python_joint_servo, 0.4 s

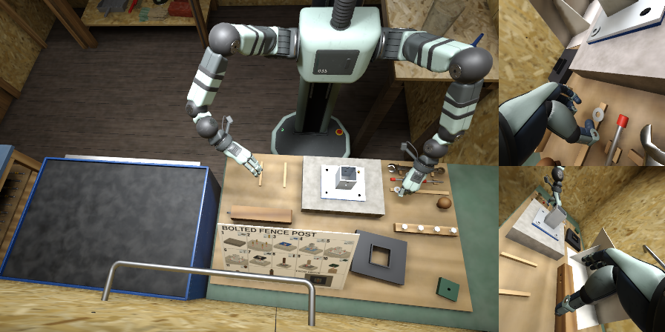R joints 142 25 -28 94 -62 -28 -59, 507 -285 213, 14 22 -96, 48 84 26, 81, tips 13 -10 103, 18 89 104, 3 90 105, -11 90 102. L joints 130 18 -17 110 -29 9 -45, 502 287 54, 0 0 -100, -92 39 1, 23, tips 13 -15 91, 13 -63 92, 5 -37 62, -9 -34 55. Torso joints 708. Base. Camera 889 -161 1136, -38 -12 -92, -10 99 -9
right.servo_j([2.479, 0.437, -0.483, 1.643, -1.089, -0.494, -1.021])
right.gripper.move(0.081)
right.move_thumb(0.013, -0.010, 0.103)
right.move_index(0.018, 0.089, 0.104)
right.move_middle(0.003, 0.090, 0.105)
right.move_ring(-0.011, 0.090, 0.102)
left.servo_j([2.262, 0.309, -0.301, 1.919, -0.499, 0.156, -0.777])
left.gripper.move(0.023)
left.move_thumb(0.013, -0.015, 0.091)
left.move_index(0.013, -0.063, 0.092)
left.move_middle(0.005, -0.037, 0.062)
left.move_ring(-0.009, -0.034, 0.055)
torso.move(0.708)
base.move(0.000, 0.000, 0.000)

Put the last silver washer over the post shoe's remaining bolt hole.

right.servo_j([2.478, 0.437, -0.482, 1.642, -1.089, -0.493, -1.021])
left.servo_j([2.217, 0.323, -0.287, 1.906, -0.509, 0.186, -0.794])
left.move_index(0.013, -0.063, 0.091)
